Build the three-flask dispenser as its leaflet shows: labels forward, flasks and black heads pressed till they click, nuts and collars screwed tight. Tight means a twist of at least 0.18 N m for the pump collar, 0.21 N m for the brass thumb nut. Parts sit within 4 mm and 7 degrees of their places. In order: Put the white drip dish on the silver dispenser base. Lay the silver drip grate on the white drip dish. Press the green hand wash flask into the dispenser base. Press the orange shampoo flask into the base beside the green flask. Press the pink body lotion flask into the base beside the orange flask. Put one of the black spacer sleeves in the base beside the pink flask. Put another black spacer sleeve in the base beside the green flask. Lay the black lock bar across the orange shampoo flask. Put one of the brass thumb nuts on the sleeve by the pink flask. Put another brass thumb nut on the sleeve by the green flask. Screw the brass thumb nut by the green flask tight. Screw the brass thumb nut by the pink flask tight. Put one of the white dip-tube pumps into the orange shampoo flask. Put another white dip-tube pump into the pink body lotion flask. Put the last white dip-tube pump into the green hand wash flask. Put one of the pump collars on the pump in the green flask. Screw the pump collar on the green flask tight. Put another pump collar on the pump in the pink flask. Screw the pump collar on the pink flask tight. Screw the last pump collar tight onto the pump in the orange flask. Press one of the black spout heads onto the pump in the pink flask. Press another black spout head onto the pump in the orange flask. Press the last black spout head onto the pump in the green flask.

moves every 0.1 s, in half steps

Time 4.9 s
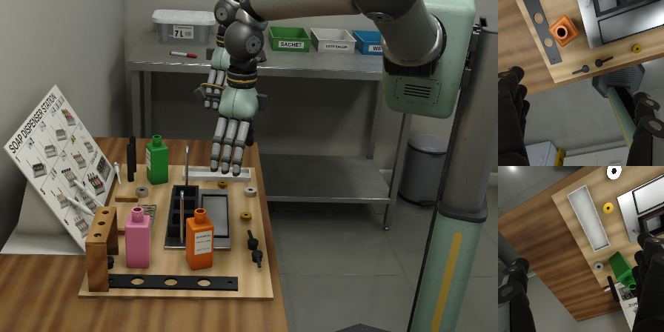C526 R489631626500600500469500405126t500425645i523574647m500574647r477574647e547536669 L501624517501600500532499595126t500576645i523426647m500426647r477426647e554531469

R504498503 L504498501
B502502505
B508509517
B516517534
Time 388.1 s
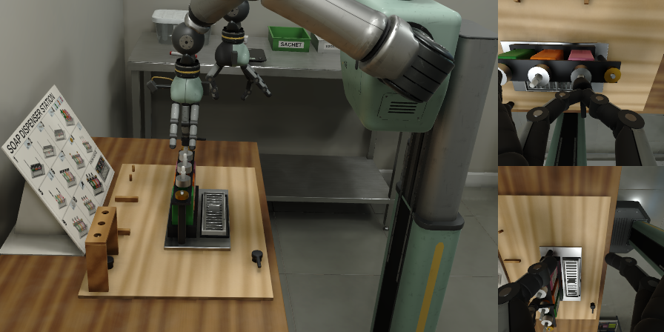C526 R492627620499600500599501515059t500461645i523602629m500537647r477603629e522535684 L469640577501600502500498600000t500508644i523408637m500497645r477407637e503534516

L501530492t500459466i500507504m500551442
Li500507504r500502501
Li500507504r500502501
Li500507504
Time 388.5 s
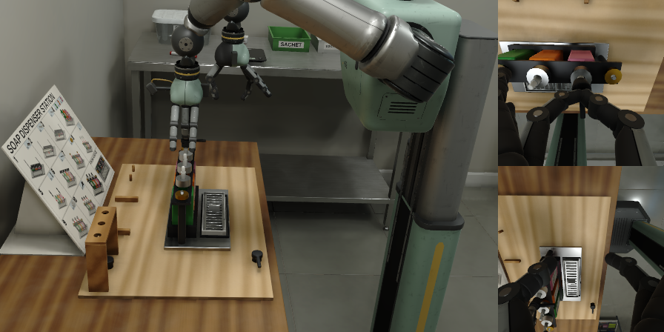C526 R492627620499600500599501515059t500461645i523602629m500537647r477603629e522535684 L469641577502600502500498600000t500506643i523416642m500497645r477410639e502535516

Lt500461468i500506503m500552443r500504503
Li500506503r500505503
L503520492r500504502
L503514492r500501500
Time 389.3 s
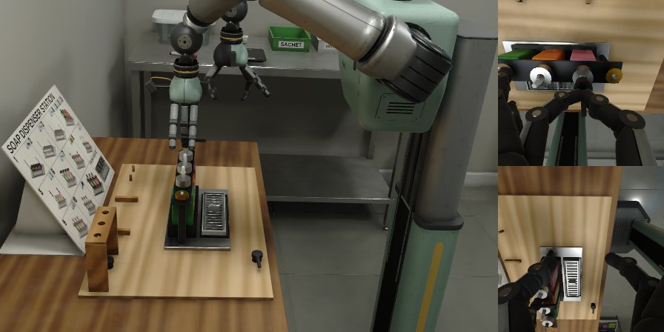C526 R491627620499600500599501515059t500461645i523602629m500537647r477603629e523535684 L469639576502600501500499600000t500508643i523413640m500496645r477411640e503534516

L504462499t500517502i500484490m500481502r500485488
L504470499t500515502i500487491
L504482501
Lm500496500r500496496
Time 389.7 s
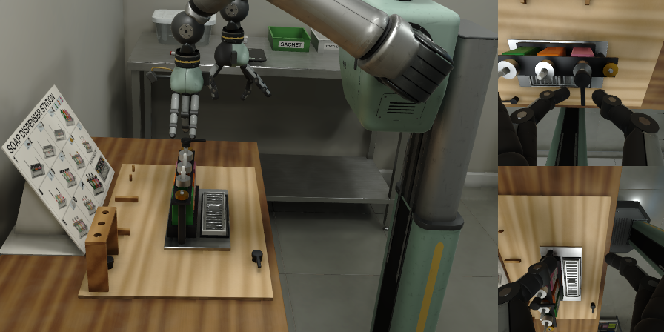C526 R492627620499600500599501515059t500461645i523602629m500537647r477603629e523535684 L469633577502600501500499600028t500523645i523399631m500478647r477399631e504531515

L500496498i500498498r500497497
Lr500497497
hold
L505500497t500502500m500498500
L512500490500504500500
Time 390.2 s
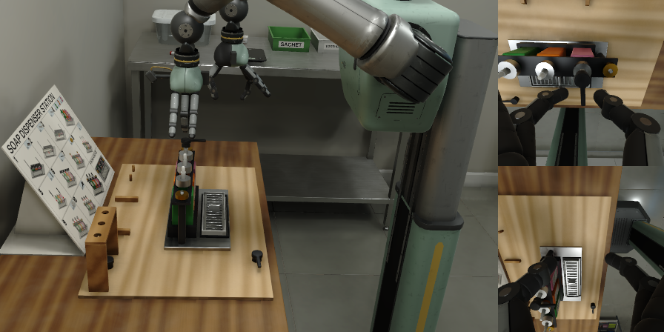C526 R492627620499600500599501515059t500461645i523602629m500537647r477603629e523535684 L469633577502600501500499600031t500525645i523399631m500477647r477400631e505531515

L519498479500510500500t500502500m500498500
L534498458502520500500
L549500438502528500500
L562506422500534500500
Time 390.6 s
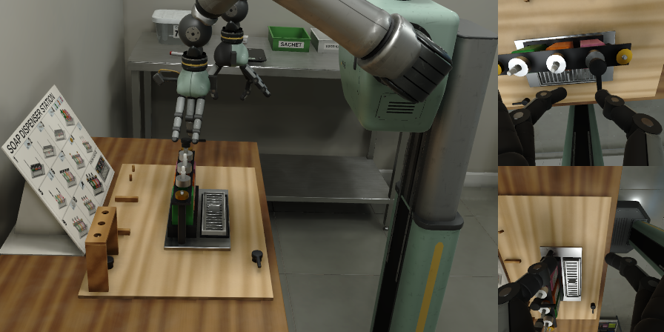C526 R492627620499600500599501515059t500461645i523602629m500537647r477603629e523535684 L476633569502600501513498599034t500527645i523399631m500475647r477400631e506528506

L572518409500540500500e519478422
L576540408500542500500
L576560408500542500500
L574580408500544500500
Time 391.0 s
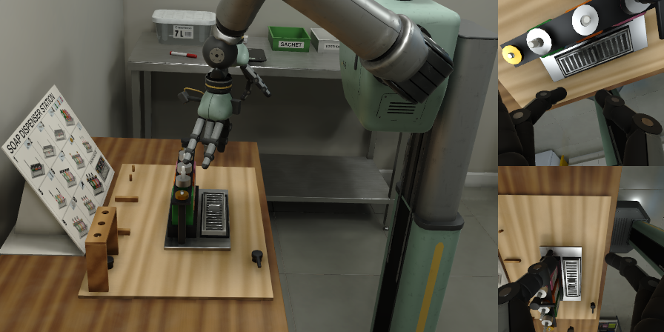C526 R492627620499600500599501515059t500461645i523602629m500537647r477603629e523535684 L491641549501600501543498590035t500527645i523399631m500475647r477400631e509526489

L574592408500544500500e490554430
L576598406500544500500e486588413
L576598408498542500500e489626393
L568586419498536500500e505634396
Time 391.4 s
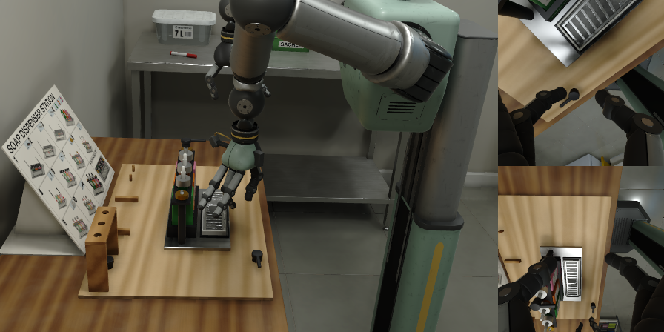C526 R492627620499600500599501515059t500461645i523602629m500537647r477603629e523535684 L507662530501600502570498572035t500527645i523399631m500475647r477400631e507544470

L558572432500532500500e521614412
L539548453500522500500e522572443
L524528473498512500500e515538468
L512512490498506500500e506514487
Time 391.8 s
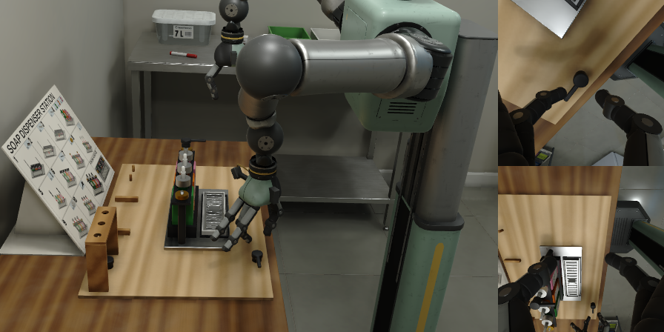C526 R492627620499600500599501515059t500461645i523602629m500537647r477603629e523535684 L516673518501600502581498559035t500527645i523399631m500475647r477400631e511562456

Le500500498
hold
hold
L502508498
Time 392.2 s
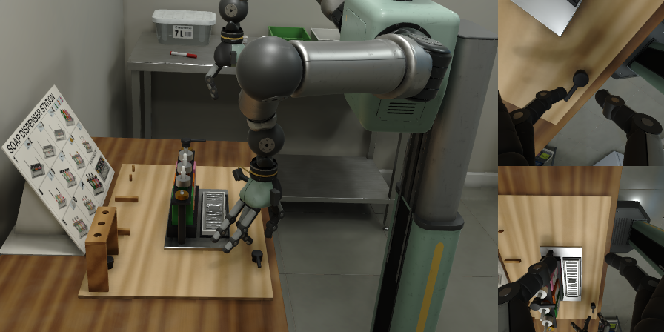C526 R492627620499600500599501515059t500461645i523602629m500537647r477603629e523535684 L516674518501600501582498558035t500527645i523399631m500475647r477400631e511562455

L502518500
L502530500
L500536500
Re496500497 L502538500e501538496
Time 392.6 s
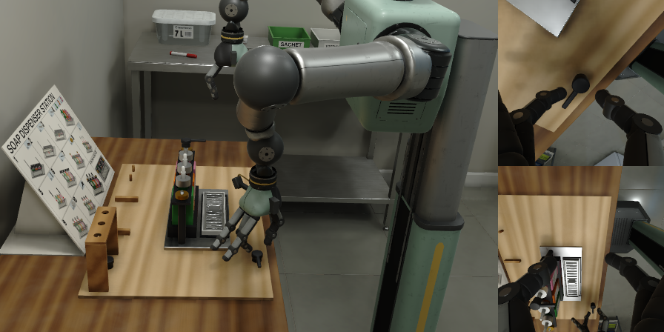C526 R492627620499600500599501515059t500461645i523602629m500537647r477603629e523535684 L516680518502600501581498558035t500527645i523399631m500475647r477400631e510566456

L502534500t500498500i500498498m500502500r500498498e503546492
L502524500t500495500m500505500e503534494
L502514498m500505500
Lt500495500i500498498m500505500
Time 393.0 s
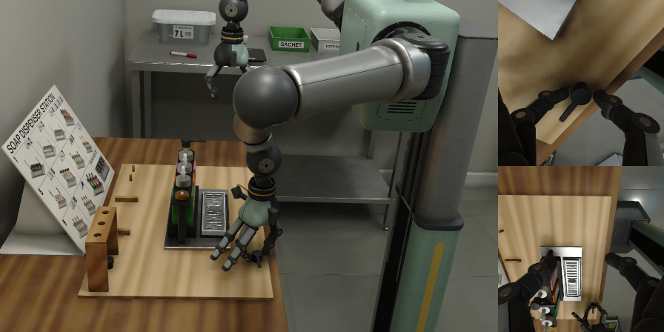C526 R492627620499600500599501515059t500461645i523602629m500537647r477603629e523535684 L516686518502600501581498558028t500524645i523399631m500478647r477401632e511573456

L502500500t500495500m500505500r500497497
Lt500498500m500502500
Lt500491497i500499499m500515495r500498498
Lt500482492i500502501m500528486r500501501
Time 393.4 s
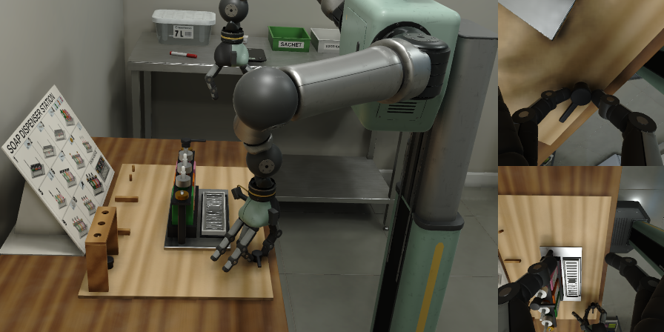C526 R492627620499600500599501515059t500461645i523602629m500537647r477603629e523535684 L516686519501600501581498558022t500521645i523400632m500481647r477401633e511573456

Lt500475488i500505504m500537479r500504503
Li500506505m500535480r500505504
L502490500t500475488i500504503m500536480r500506504
L500476500i500503502r500506504
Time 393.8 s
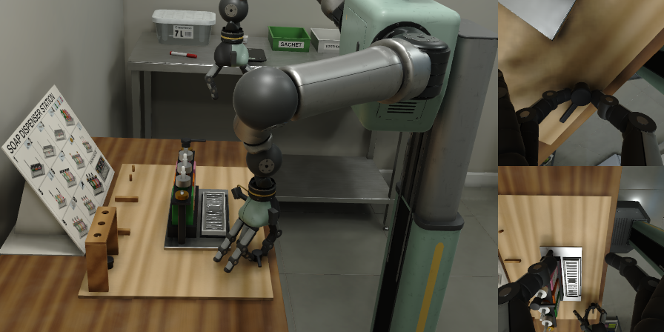C526 R492627620499600500599501515059t500461645i523602629m500537647r477603629e523535684 L516685519501600501581498558019t500519644i523408638m500483646r477407637e511573455

L493454507500492500500i500503502r500505503
L483434518500480500500t500476489r500506504
L464416537500464500500i500503502r500506504
L446404553500446500500
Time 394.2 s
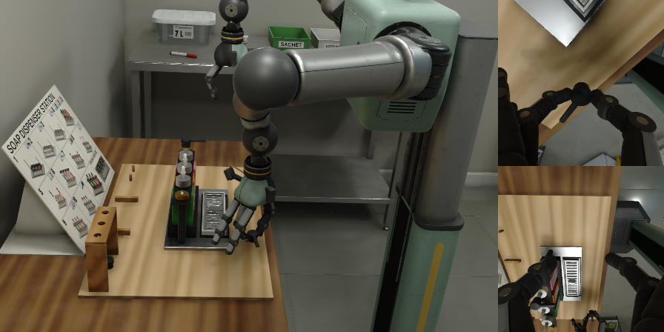C526 R492627620499600500599501515059t500461645i523602629m500537647r477603629e523535684 L511672522501600502572498570019t500519644i523411640m500483646r477414642e510564457

L430400567500432500500e476434553
L421400574500424500500r500500499e477434563
L418398577500418500500e481422574
L418402577500416500500r500501500e485428579
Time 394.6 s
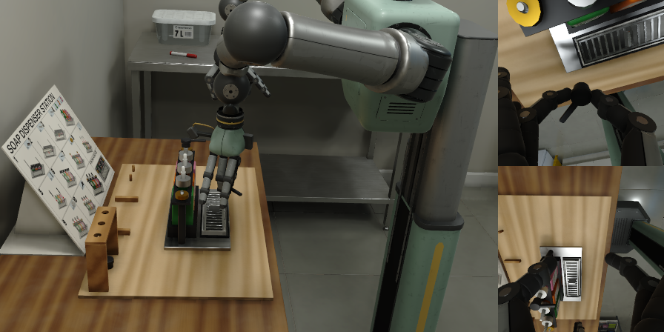C526 R492627620499600500599501515059t500461645i523602629m500537647r477603629e523535684 L494650538501600501524498597019t500519644i523413641m500483646r477416642e505549470

L418414577500418500500r500505502e488436585
L419432575500420500500e486458587
L428460564500428500500e484480581
L440486554500440500500r500503501e488488573
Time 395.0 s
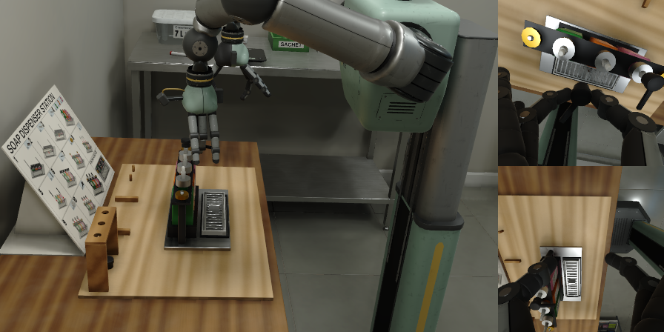C526 R492627620499600500599501515059t500461645i523602629m500537647r477603629e523535684 L477636554502600501467500594019t500519644i523413641m500483646r477421644e502539488

L456508536500456502500e490498557
L475516521502474502500
L491512507502488502500
hold
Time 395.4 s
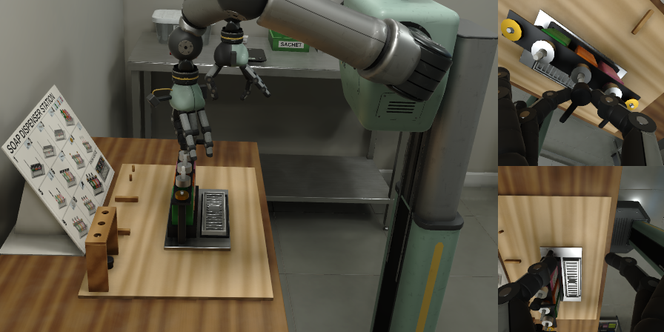C526 R492627620499600500599501515059t500461645i523602629m500537647r477603629e523535684 L470638560502600501446500584019t500519644i523413641m500483646r477423645e501540497

hold
hold
L504504499500502500500
L504508499
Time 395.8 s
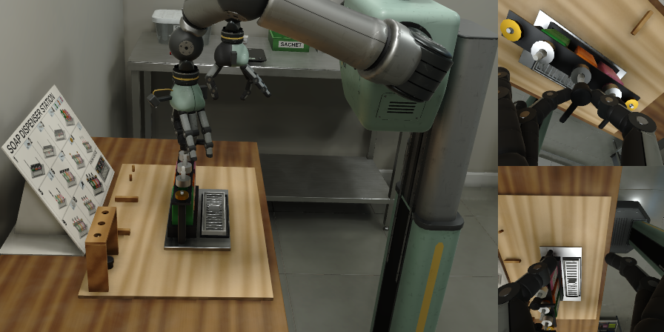C526 R492627620499600500599501515059t500461645i523602629m500537647r477603629e523535684 L470639560502600501446500584019t500519644i523413641m500483646r477423645e500540497

L502514498498502498500
L502516498498504498500
L504512499
L504506499
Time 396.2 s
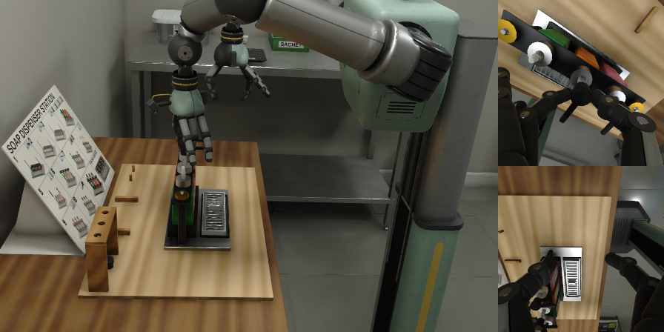C526 R492627620499600500599501515059t500461645i523602629m500537647r477603629e523535684 L470642560503600500448501585019t500519644i523413641m500483646r477423645e500541498

hold
L502502498
hold
hold
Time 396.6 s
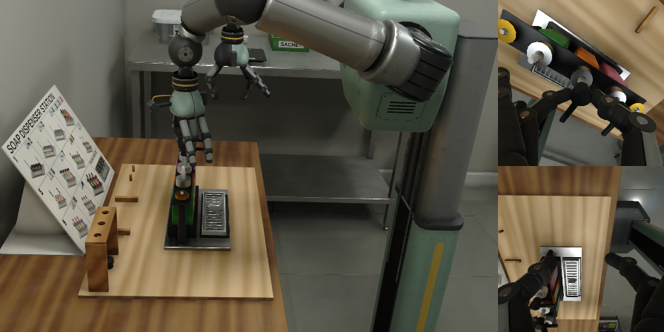C526 R492627620499600500599501515059t500461645i523602629m500537647r477603629e523535684 L470642560503600500448501585019t500519644i523413641m500483646r477423645e500542498

L503502496t500472486m500541474r500499500
L503506496t500468483m500546469
L503510496t500468482m500546467
L505514497t500468482m500547467r500501500
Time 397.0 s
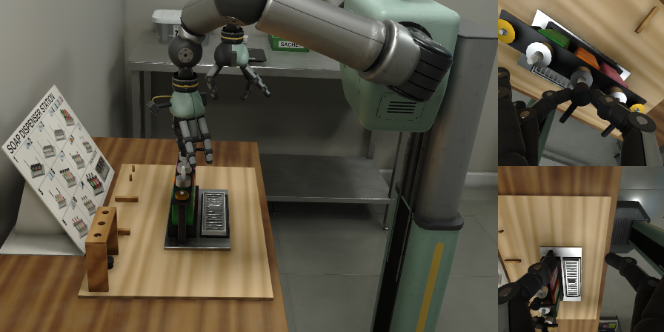C526 R492627620499600500599501515059t500461645i523602629m500537647r477603629e523535684 L470643560503600501448501585018t500519644i523413641m500483646r477422645e499542498

L505514497
L505514495
L505512493
hold
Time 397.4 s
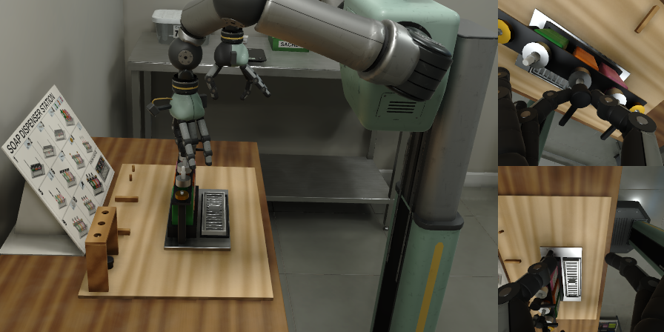C526 R492627621499600500599501515059t500461645i523602629m500537647r477603629e523535684 L470644561502600501448500585017t500518643i523413641m500484645r477423645e499543498

hold
hold
L505506493t500466480m500548463
L505502491t500472486m500541474
Lt500490496m500516494
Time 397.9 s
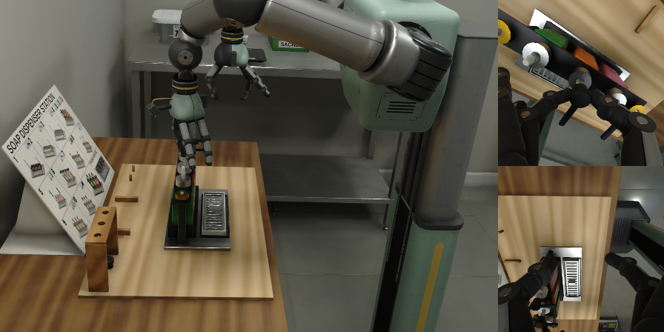C526 R492627621499600500599501515059t500461645i523602629m500537647r477603629e523535684 L470644561502600501448500585017t500518643i523413641m500484645r477423645e499543498

Lt500501500m500501500
L505502493m500499500
hold
Lt500499500m500499500
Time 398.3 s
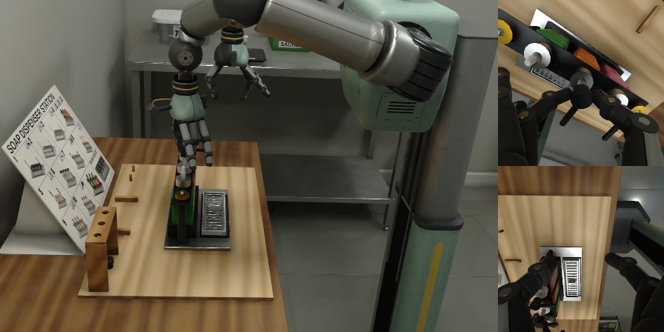C526 R492627620499600500599501515059t500461645i523602629m500537647r477603629e523535684 L470644560503600501448501585022t500521644i523413641m500482646r477423645e499543497

L505498495t500500499i500498499m500498500r500497499
L505486497
L504476499
L502468498
